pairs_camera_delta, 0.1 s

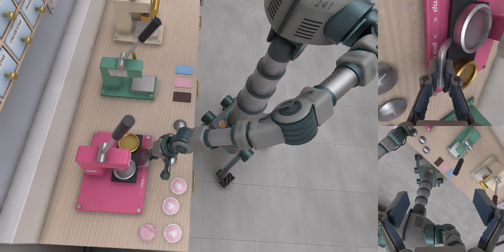R -96 -352 443, -7 42 90, -68 -68 27, 96. L -153 114 919, -64 32 70, -76 -31 -57, 9. Camera 941, 8 -42 -90

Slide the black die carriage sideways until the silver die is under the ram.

R: position x=+0 y=-1 z=+0 rotation rx=-0.1 ry=-0.1 rz=+0.0 | L: position x=+0 y=-4 z=+0 rotation rx=+0.5 ry=+0.1 rz=+0.6 grip=-9
